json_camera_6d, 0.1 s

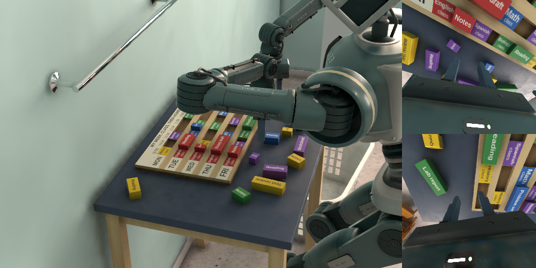R 218 -119 1912, 3 85 52, -100 1 5, 42. L 173 -5 1729, 3 85 53, 10 -53 84, 42. Base. Camera 983, -3 -85 -52
{"right": {"position": [0.218, -0.119, 1.912], "rotation": [-0.041, 0.526, -0.850, -0.999, 0.006, 0.052], "gripper": 0.042}, "left": {"position": [0.173, -0.005, 1.729], "rotation": [-0.994, -0.024, 0.103, 0.100, -0.528, 0.843], "gripper": 0.042}, "base": [0.000, 0.000, 0.000]}

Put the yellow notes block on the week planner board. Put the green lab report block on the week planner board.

{"right": {"position": [0.261, -0.105, 1.889], "rotation": [0.027, 0.519, -0.855, -0.999, 0.049, -0.001], "gripper": 0.042}, "left": {"position": [0.222, 0.013, 1.702], "rotation": [-0.901, -0.202, 0.385, 0.433, -0.489, 0.757], "gripper": 0.042}, "base": [0.000, 0.000, 0.000]}
